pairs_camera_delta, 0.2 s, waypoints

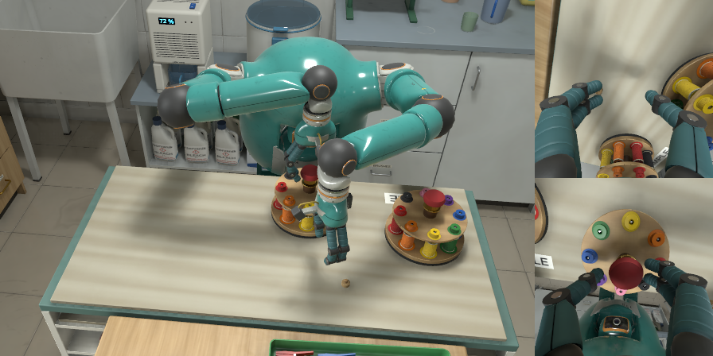R 103 -14 1211, -1 76 65, -99 7 -10, 56, tips 0 -37 146, 12 36 146, -12 36 146. L 125 141 1109, -1 76 65, -30 -63 72, 60, tips 0 39 145, 12 -38 146, -12 -38 146. Base. Camera 920, 1 -76 -65

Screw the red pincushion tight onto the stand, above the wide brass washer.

R: position x=+0 y=-1 z=+2 rotation rx=+0.2 ry=-20.4 rz=-17.7 grip=+1 thumb thumb_x=+0 thumb_y=+0 thumb_z=-1 index index_x=+0 index_y=+1 index_z=+0 middle middle_x=+0 middle_y=+0 middle_z=+0 | L: position x=-1 y=-1 z=+0 rotation rx=+0.3 ry=-0.5 rz=+0.1 grip=+1 thumb thumb_x=+0 thumb_y=+0 thumb_z=+0 index index_x=+0 index_y=+0 index_z=+0 middle middle_x=+0 middle_y=+0 middle_z=+0 | base forward=+0 left=+0 turn_left=+0.0
